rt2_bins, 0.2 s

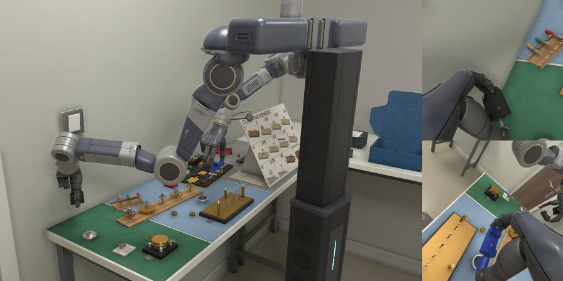R 308 1 163, 0 0 -100, -23 97 0, 81, tips 15 0 125, 24 96 126, 6 96 125, -10 43 56, -22 42 51. L 510 439 106, 0 0 -100, -90 43 0, 70, tips 16 0 125, 23 -86 125, 6 -86 125, -10 -43 56, -22 -42 51. Base. Camera -608 966 666, 67 -68 -30, -71 -70 2

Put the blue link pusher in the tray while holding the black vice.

0 128 128 128 128 128 128 79 128 128 128 128 128 128 128 128 128 128 128 128 128 128 128 128 128 128 128 128 128 108 128 128 128 128 128 128 128 128 128 128 128 128 128 128 128 128 128 128
